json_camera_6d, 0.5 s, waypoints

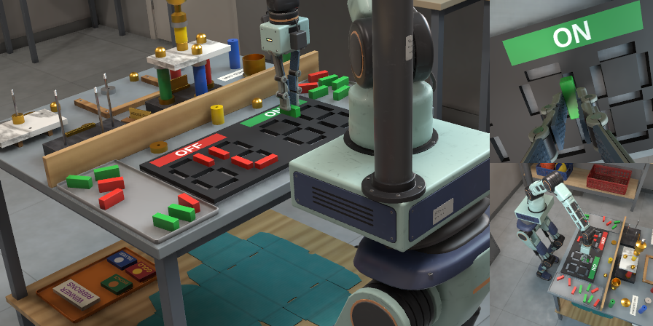R 100 -143 1836, 8 90 43, 74 -34 58, 15. Base. Camera 750, -8 -90 -43
{"arm": {"position": [0.100, -0.143, 1.836], "rotation": [-0.669, -0.266, 0.694, 0.739, -0.343, 0.580], "gripper": 0.015}, "base": [0.000, 0.000, 0.000]}

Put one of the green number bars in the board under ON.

{"arm": {"position": [0.101, -0.138, 1.839], "rotation": [-0.673, -0.265, 0.691, 0.735, -0.348, 0.582], "gripper": 0.009}, "base": [0.000, 0.000, 0.000]}
